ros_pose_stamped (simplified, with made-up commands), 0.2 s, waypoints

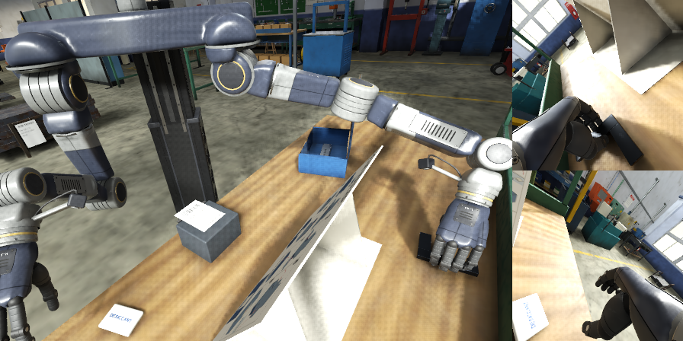R 468 -178 103, 20 4 -98, 97 12 20, 67, tips 15 6 124, 21 88 126, 4 88 125, -12 89 122, -27 90 109. L 415 598 21, 0 0 -100, -65 76 1, 17, tips 18 -31 124, 20 -64 125, 3 -62 125, -12 -60 121, -27 -59 109. Base. Camera 752 184 521, -85 7 -53, 13 99 -8
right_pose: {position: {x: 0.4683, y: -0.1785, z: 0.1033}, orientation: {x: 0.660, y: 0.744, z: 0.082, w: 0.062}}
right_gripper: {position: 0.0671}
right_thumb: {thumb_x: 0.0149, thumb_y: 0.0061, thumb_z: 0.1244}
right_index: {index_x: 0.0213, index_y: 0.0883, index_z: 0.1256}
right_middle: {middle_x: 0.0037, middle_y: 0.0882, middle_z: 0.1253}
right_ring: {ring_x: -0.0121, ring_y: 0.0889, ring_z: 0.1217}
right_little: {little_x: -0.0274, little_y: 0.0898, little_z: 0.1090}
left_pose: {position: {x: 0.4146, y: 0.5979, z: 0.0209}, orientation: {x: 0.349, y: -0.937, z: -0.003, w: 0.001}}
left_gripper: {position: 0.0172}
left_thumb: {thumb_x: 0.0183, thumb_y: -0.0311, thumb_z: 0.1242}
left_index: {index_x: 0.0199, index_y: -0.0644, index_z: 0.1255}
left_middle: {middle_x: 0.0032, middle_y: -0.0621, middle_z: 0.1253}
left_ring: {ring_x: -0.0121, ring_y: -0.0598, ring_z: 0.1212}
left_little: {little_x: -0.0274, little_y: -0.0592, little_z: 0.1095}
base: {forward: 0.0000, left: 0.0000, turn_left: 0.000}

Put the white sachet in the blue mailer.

right_pose: {position: {x: 0.4506, y: -0.1462, z: 0.1058}, orientation: {x: 0.731, y: 0.679, z: 0.052, w: 0.040}}
right_gripper: {position: 0.0769}
right_thumb: {thumb_x: 0.0150, thumb_y: 0.0008, thumb_z: 0.1242}
right_index: {index_x: 0.0213, index_y: 0.0925, index_z: 0.1254}
right_middle: {middle_x: 0.0037, middle_y: 0.0931, middle_z: 0.1252}
right_ring: {ring_x: -0.0121, ring_y: 0.0939, ring_z: 0.1214}
right_little: {little_x: -0.0274, little_y: 0.0948, little_z: 0.1070}
left_pose: {position: {x: 0.4146, y: 0.5991, z: 0.0645}, orientation: {x: 0.350, y: -0.937, z: -0.003, w: 0.000}}
left_gripper: {position: 0.0026}
left_thumb: {thumb_x: 0.0188, thumb_y: -0.0666, thumb_z: 0.1072}
left_index: {index_x: 0.0198, index_y: -0.0436, index_z: 0.1180}
left_middle: {middle_x: 0.0042, middle_y: -0.0505, middle_z: 0.1204}
left_ring: {ring_x: -0.0115, ring_y: -0.0560, ring_z: 0.1200}
left_little: {little_x: -0.0275, little_y: -0.0591, little_z: 0.1095}
